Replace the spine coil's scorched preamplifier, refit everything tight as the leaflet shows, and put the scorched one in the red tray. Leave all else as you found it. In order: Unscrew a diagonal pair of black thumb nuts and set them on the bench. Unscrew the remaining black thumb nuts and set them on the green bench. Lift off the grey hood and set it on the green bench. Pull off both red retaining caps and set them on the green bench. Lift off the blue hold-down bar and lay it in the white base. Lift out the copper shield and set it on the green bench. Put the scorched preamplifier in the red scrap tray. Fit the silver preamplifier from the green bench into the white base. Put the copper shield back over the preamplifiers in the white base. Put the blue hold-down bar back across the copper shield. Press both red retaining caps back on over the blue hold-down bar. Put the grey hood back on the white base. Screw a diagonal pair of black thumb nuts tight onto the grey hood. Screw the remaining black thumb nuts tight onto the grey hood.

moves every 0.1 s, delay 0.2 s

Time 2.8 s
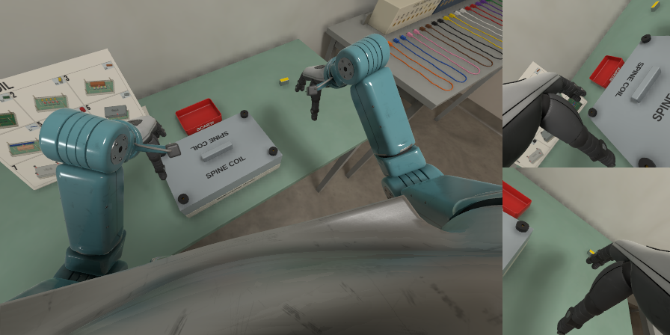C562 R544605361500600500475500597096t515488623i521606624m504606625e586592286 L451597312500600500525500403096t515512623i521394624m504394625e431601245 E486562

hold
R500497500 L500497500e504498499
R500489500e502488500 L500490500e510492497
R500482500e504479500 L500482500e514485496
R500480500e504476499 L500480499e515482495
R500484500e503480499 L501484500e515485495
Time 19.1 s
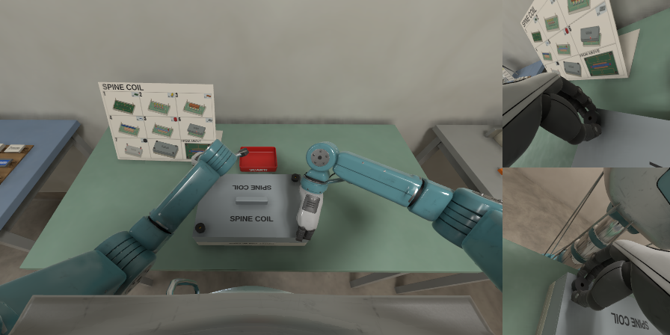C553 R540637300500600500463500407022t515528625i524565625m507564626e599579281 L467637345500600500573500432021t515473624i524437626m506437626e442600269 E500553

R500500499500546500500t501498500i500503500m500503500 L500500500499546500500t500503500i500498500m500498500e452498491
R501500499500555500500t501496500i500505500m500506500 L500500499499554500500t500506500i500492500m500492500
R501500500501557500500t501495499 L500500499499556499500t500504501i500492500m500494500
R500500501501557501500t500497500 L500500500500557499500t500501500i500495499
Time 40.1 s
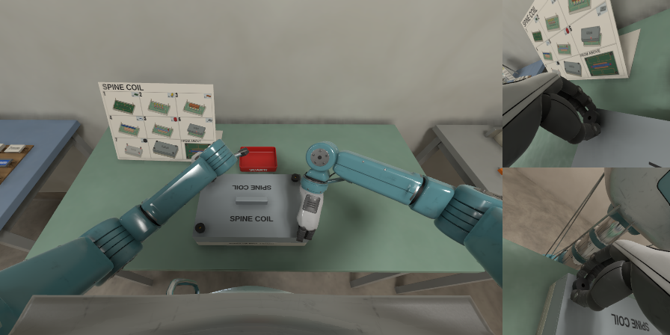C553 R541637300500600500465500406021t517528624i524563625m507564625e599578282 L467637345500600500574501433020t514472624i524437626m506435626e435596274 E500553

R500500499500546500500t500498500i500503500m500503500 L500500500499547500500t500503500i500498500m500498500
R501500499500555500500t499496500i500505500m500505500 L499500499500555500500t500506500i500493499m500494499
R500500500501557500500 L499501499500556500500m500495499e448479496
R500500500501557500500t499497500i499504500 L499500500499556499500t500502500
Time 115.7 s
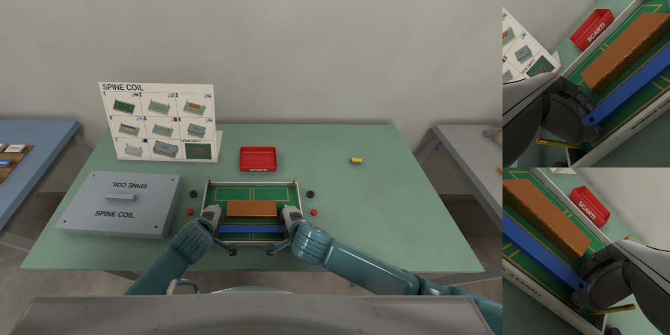C553 R532656306500600499501501600024t515527624i524565625m506566625e596601246 L476656307500600500499500400023t515474624i524436626m507436625e427608226 E500553

Li500491499
Rt500499500 Lt500502500
R500494500t500501500i500501500 L500493500i499500500
R500482500i500501500 L500481500t500499500i500503501
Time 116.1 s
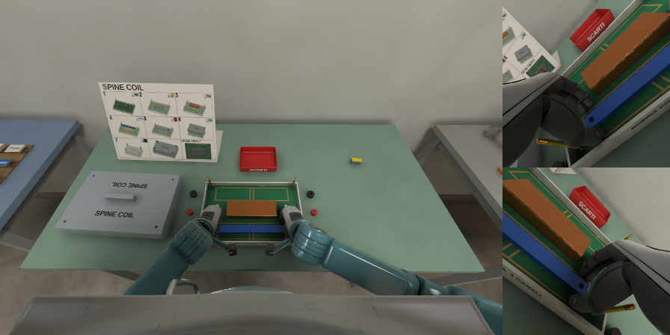C553 R532656306500600499501501600035t515521624i524571625m506571625e596601246 L476656307500600500499500400038t515481624i524425625m507429625e427608226 E500553

R500469500 L500470500t500498500e497500506
R500462500 L500462500t500497500i500503500
R500468500 L500468500
R500483500 L500484500
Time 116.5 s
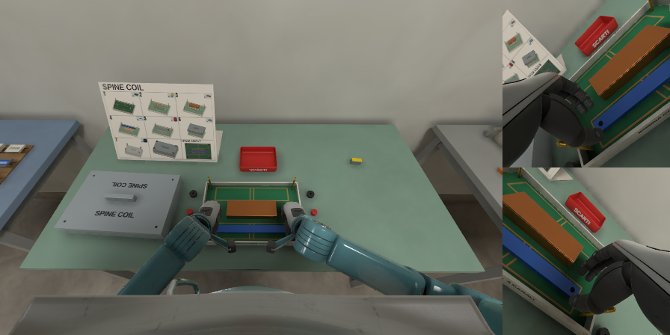C553 R532649306500600499501501600035t515522624i524572625m506572625e597600247 L475649307500600500499500400037t515480624i524427626m507429625e427608227 E500553

R500496500 L500496500
hold
hold
R488502507t500497500i500503500m500503500 L498488502
R475504514t500491500i500508500m500509500e475507516 L494477503
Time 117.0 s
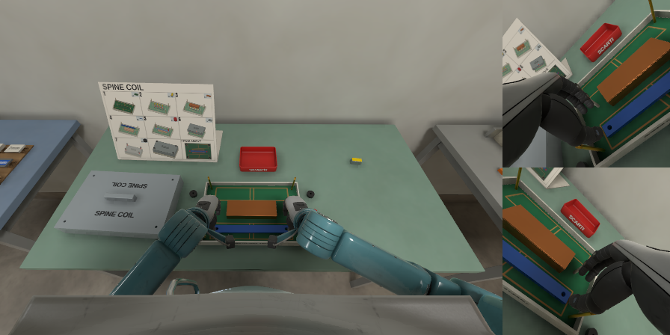C553 R532640306500600499501501600035t515522624i524572625m506572625e597600248 L475640307500600500499500400034t515478624i524429625m507429625e427608229 E500553

R463506521501500499500t500486500i500513500m500514500e463508522 L482476509
R457506524t500485500i500515500m500515500e457506523 L468484514
R455506525e456504522 L456492519
R459506523i500505500 L448498522
